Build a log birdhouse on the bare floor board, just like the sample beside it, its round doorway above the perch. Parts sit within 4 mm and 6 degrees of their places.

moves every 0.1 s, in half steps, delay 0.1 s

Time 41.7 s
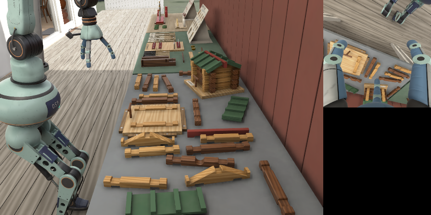C526 R422587566500600500511500599142t500418647i571541647m429541647e351483595

hold
B503499504
B511495514
B522491529
B534487543
B543484555
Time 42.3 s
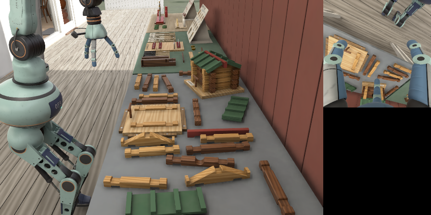C526 R435586569500600499501501600142t500418647i571541647m429541647e360483591

B549482562
B554481568
B557480573
B557480573
B554481568
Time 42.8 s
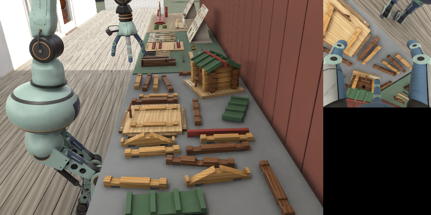C526 R469587582500600499475500597142t500418647i571541647m429541647e389483584

B550482564
B543484555
B533487543
B523491530
B512495517
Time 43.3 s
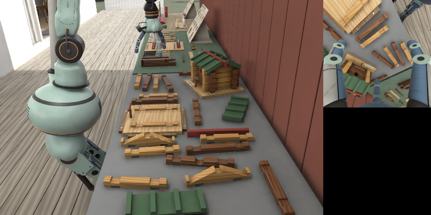C526 R488587595500600499459500591142t500418647i571541647m429541647e412483584

hold
hold
hold
hold
hold
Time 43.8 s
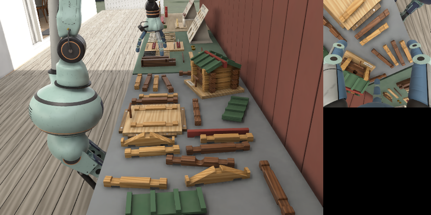C526 R488587596500600500459500591142t500418647i571541647m429541647e412483584

hold
hold
R503506507500510500500t500505500i495497500m505497500
R506516516500522500500t500512500i490494500m510494500
R510530528500538500500t500511500i490494500m510494500
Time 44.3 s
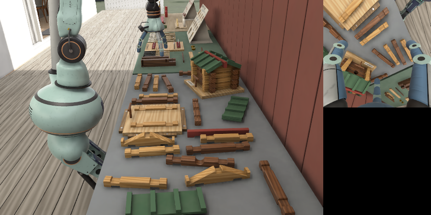C526 R489588597500600500466501594134t500424647i565537647m435537647e414484584

R514540540500552500500t500509499i491495499m509495499
R517548547500562500500t500506500i491495500m509495500
R517552550500566500500t500505500i490495500m510495500
R517556550500568500500t500506500i490494500m510494500
R517556550501566498500t500507500i490494500m510494500
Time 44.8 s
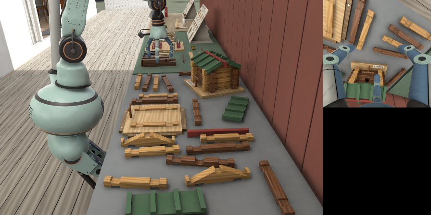C526 R493601609500600499522501598103t500437647i550529647m450529647e427487589

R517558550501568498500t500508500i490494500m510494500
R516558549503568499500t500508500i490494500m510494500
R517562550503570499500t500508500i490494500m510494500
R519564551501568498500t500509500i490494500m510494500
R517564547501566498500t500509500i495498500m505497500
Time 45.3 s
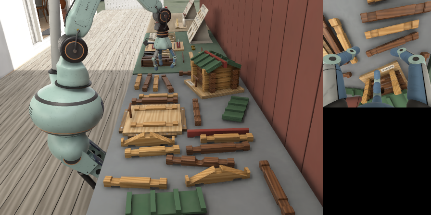C526 R498618623500600499576501565071t500450647i535520647m465520647e441495598

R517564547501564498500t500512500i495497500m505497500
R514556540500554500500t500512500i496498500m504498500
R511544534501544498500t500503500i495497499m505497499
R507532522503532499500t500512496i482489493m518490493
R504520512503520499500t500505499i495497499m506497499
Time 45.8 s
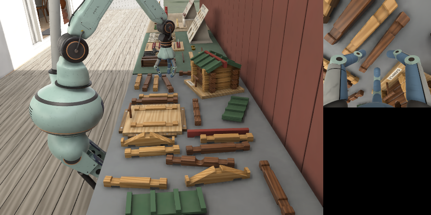C526 R501632634500600500598500521038t500467645i521512644m479512644e451504606

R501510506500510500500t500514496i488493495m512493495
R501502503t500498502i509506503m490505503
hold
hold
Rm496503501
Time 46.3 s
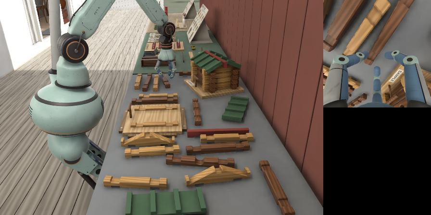C526 R501633634500600500598500519048t500467646i527516646m472516646e452505607

hold
R499500504
R498498518499500504500
R494496534498500511500
R490498551497500515500
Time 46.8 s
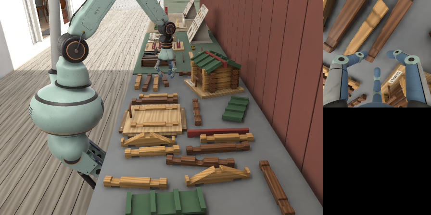C526 R501632638496600499598504519051t500467647i529517646m471517646e452506609

R488502557498500518500t500501500i500499500
R491502547500500514500t500507498i492495498m508495498
R494502530501500510500t500501500i499499500m501499500
R497502515t500509497i489494496m511493496
Rt500498501i502501501m498501501
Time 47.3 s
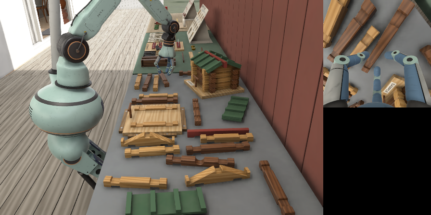C526 R499633648485599498597515519035t500474645i522513644m478512644e455512614

R500500500500500500500
hold
R500504500
R498514506
R498526511499500502500
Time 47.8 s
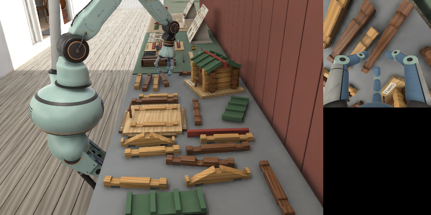C526 R498634649485599498597515519045t500469647i526515646m473515646e456513615

R499536509
R501540503t500505500i496498500m504498500
R500532500
R500520500t500505500i496498500m504498500
R500510500t500499500i496498500m504498500
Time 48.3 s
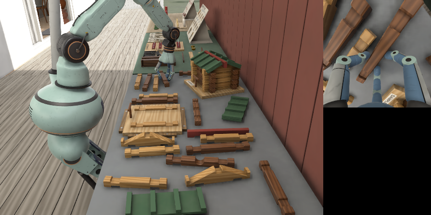C526 R498643650484599497597516518037t500473647i523514647m477514647e459518618

Rt500499500i496497500m504497500
Ri496497500m504497500
Ri496497500m504497500
Ri496497500m504497500
Ri495497500m505497500
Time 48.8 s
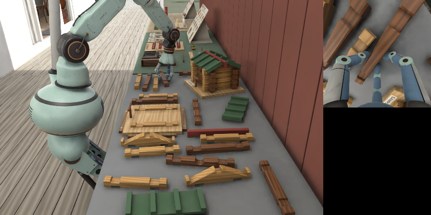C526 R498643650484599497597516518032t500471647i518511647m482511647e459518618

Ri495496499m500500499
Ri495496499m499500499
Ri495496499
Ri495496499
Ri495495499
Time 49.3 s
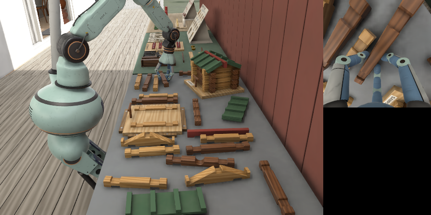C526 R498643650484599497597516518029t500470647i514510648m482511646e459518618

Ri495495499
Ri494495499
Ri494494499
Ri494494498
Ri493493498
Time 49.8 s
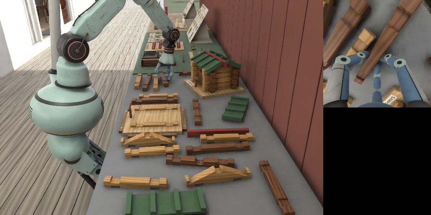C526 R498643650484599497597516518027t500469648i510508649m482511646e459518618

Rt500506498i494494496m504498499
Rt500510497i490492493m508495497
Rt500511496i490491492m509495496
hold
Ri494490495m502498499
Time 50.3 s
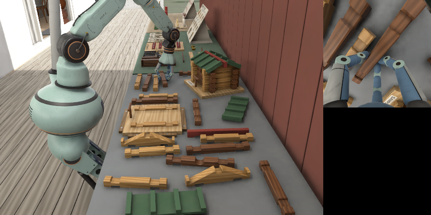C526 R498643650484599497597516518019t500471647i503508646m489508644e459518618

R500494500i495489495
R500478500
R499460497
R501450488
R503452473500502500500t500510497i496488495m501497499
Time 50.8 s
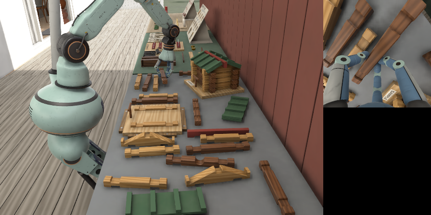C526 R498635649485599497597515518019t500470647i503508646m488508644e457513615

R504470440
R505486410499502502500
R508494387499504502500
R509496379498504499500i497488495m500498499
R508496373498504499500
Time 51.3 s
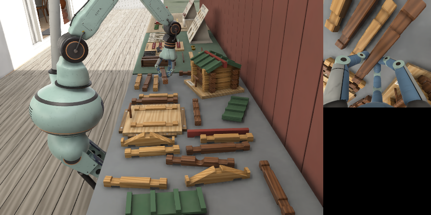C526 R500631621485599498598515515019t500470647i504508646m488507644e455506603

R508496373499504502500
R509496371499504502500
R509498374498504499500i498487496m500498500
R508498376498504499500
R508496373497504501500
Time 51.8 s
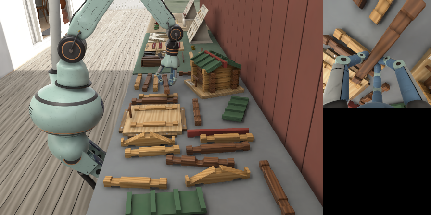C526 R502630590484599499598516512019t500470647i504508646m488508644e455503588

R509496371497504501500
R509498371
R508500373498502499500
R509500374498504499500
R508502373497504501500t500511496m499498500
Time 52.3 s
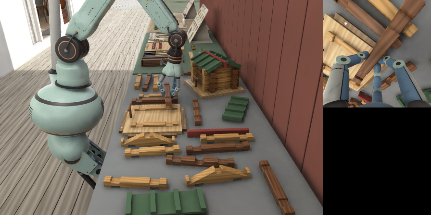C526 R504629555485599499598515508019t500470647i504508646m488507644e457504572

R509504379497504501500
R509506393
R507508411498502499500
R504514443
R501518469
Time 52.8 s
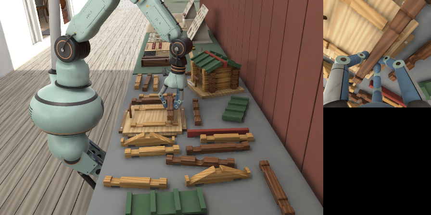C526 R506631529485599500599515506019t500470647i504508646m488507644e461509559

R501512488497500501500
hold
R502500501m498498500
R500500500
R498502499
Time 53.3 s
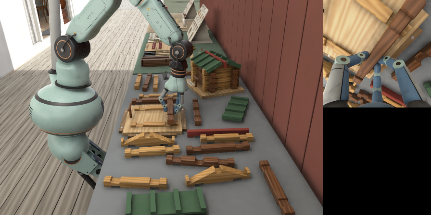C526 R506633528484599498599516505019t500470647i504508646m487507644e462510559

R494510501501502498500
R491518503
R493522503
R497522501
R500516500
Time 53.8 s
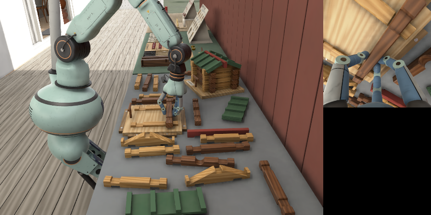C526 R504638528485599499599515505020t500470647i504508646m487507644e463512558

R500510500
hold
hold
R500500500
hold
hold
hold
R500500500
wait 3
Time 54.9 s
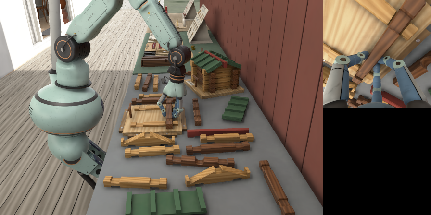C526 R504638528485599499599515505020t500470647i504507646m487507644e463512558

Ri496493496
R500502500t500505499i499495499m500499500
R500504500t500499500i501500500m499500500
Rt500497500i503501500m498501500
Rt500496500i505502500m496502500
Rt500489499i520509500m487508501
Rt500492500i526510501m487508502
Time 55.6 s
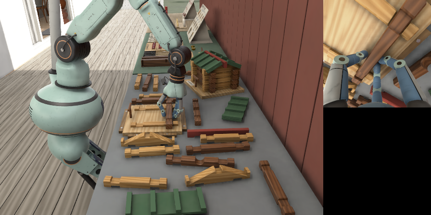C526 R504639528485599499599515505033t500463647i511511646m482510644e464513557

Rt500499500i519507501m490506502
Rt500506500m495503501
Rt500506500i505501501m497502501
hold
R500500500i504501501
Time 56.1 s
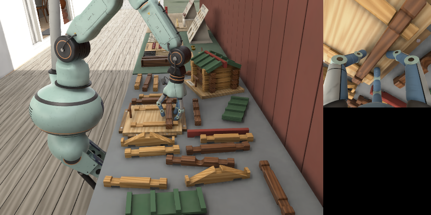C526 R504639528485599499599515505051t500465647i528517646m472516646e463512557

Rt500501500
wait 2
R500482500m499501500
R499462502500502500500
R496456507498508499500i499500500
R492460516499518497500t500501500m500499500
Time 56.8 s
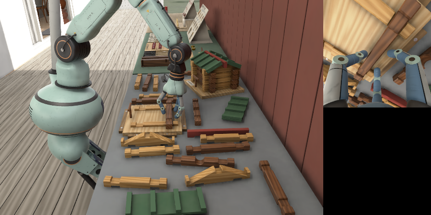C526 R504633528485599499599515503053t500466647i531518647m471517647e460509559

R485474533499534497500t500504499i494497498m505497499
R480490549499550497500t500502500i496498500m503498500
R475498560501562496500t500503499i495497499m504498499
R470500567501570496500t500499500i501500500m499500500
R469500568501570498500t500500501i501500500m499500500
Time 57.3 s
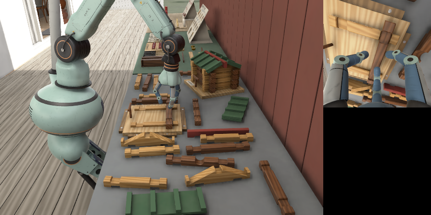C526 R499629540490599504592511461044t500469646i526515646m474515646e453501566

R468500570503572499500t500500501
R469500568504570501500
R468500570504572501500
R469504568506572502500
R470510567508570503500
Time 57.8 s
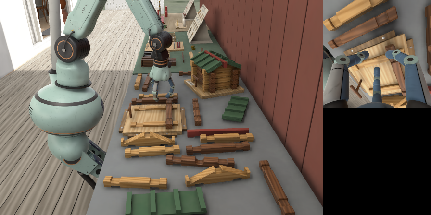C526 R489629562496599512541512409046t500469647i527515646m473515646e446496573

R475514560508560503500
R478516550505550503500
R484512535503536502500
R491506521503522502500
R496504509502510501500
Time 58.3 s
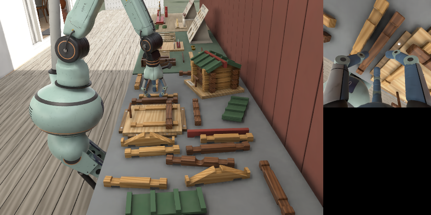C526 R484633573500599516501516401046t500469647i527515646m473515646e445495577

R499502502
hold
hold
R500512500503500499500
R502526501
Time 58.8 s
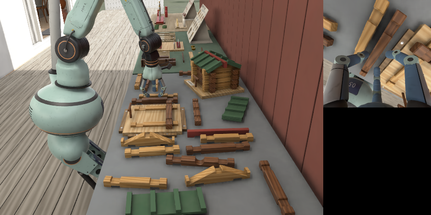C526 R484634574500599517499517402046t500469647i527515646m473515646e446495576

R502536501
R502538501t500506499i496498500m504498500
R500532500
R500522500t500505500i496498500
R500510500t500499500i496498500m504498500
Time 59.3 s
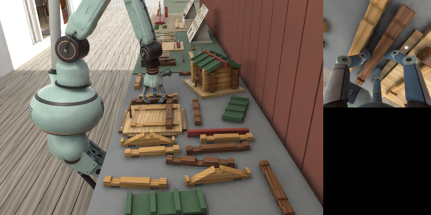C526 R484642574500598518499518402038t500473647i523514646m477514646e453501575

Ri496498500
Ri496497500m504498500
Ri496497500m504497500
Ri496497500m504497500
Ri496497500m504497500
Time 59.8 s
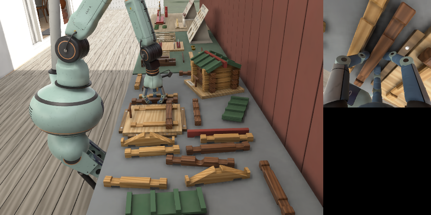C526 R484643574500598518499518402033t500471647i519512647m481512647e454501575

Rt500501500i495497500m504497500
Ri495496500m505497500
Ri495496499m505496499
Ri494496499m505496499
Ri494496499m505496499
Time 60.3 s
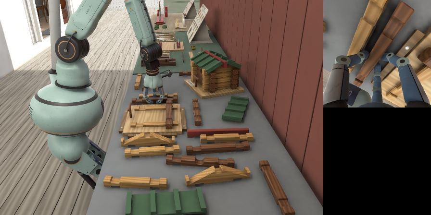C526 R484643574500598518499518402027t500470647i514509647m486509647e454501575

Rt500502499i494496499m505496499
Ri494495499m505496499
Ri494495499m505496499
Rt500503499i494495499m505496499
Rt500503499m505496499
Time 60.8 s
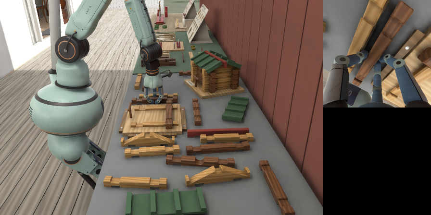C526 R484642574500598518499518402019t500467647i507506648m491506647e453501575

Rt500504498i497496497m502497498
Rt500509497i494494495m505496496
Rt500512496i490492493m508494494
Ri491492494
Rt500511497
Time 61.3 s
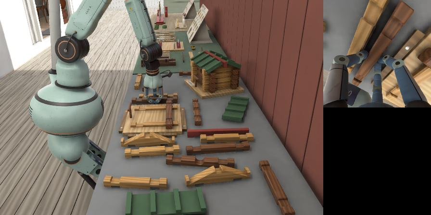C526 R484643574500598518499518402017t500468647i506506647m493506646e454501575

R500498500m507493495
R500482500
R498462499501498498500
R497446493501492498500i493491494
R496438485498484499500
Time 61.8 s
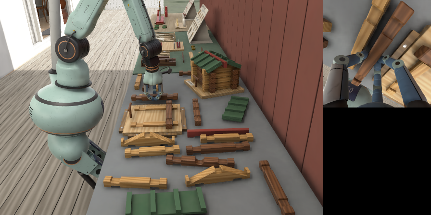C526 R484635574501598518502518402017t500468647i505506647m493506646e447496576

R494444469496466499500
R491452453494450498500
R488456442495440497500
R487454436495432497500i493491495m506493496
R486464435496430499500
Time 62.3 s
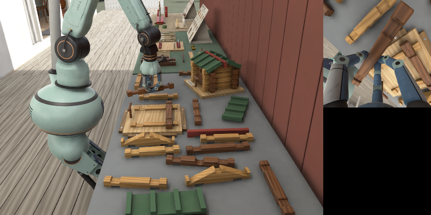C526 R481622561496599513546513412017t500468647i505506647m493505646e436490574

R487478436494430501500
R487492436496430502500
R487500436499430502500
R487506436499430502500i494490495
R489510437498432503500
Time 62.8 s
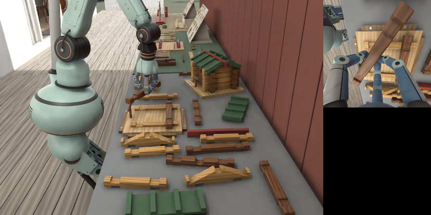C526 R477619543489599506590512459017t500468647i506506647m493505646e437491570

R487520443499438504500
R489530455499448504500
R493544467501464503500m505493496
R496552481499478502500
R498548489499490502500
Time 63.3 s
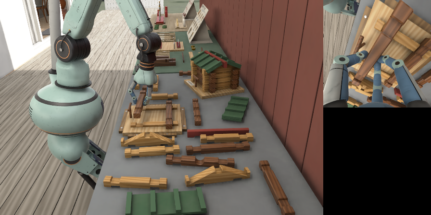C526 R475628532484599501599516500017t500468647i506505647m493505646e445496563

R499534497
R500516500
R499506502
hold
Ri495490495m504493496
hold
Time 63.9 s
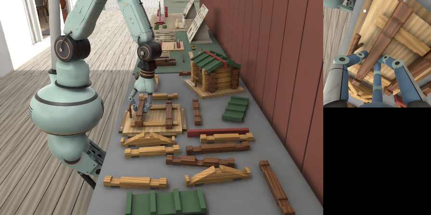C526 R475633532484599501599516501017t500468647i506505647m493505646e448499561

R502508501498500499500
R502518504
R502522504
R502520501
R500514500
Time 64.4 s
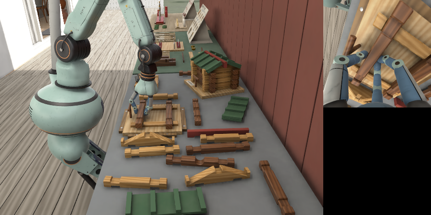C526 R475637532484599500599516501017t500467647i506505647m493505646e451501560

R500508500
R500504500
Rm503493497
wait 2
Rt500506498i498495498m502496499
Rt500501500i499500500m501500500
Rt500498500i502501500m498501500
Rt500496500i504502500m496502500
Rt500490500i515508500m485508500
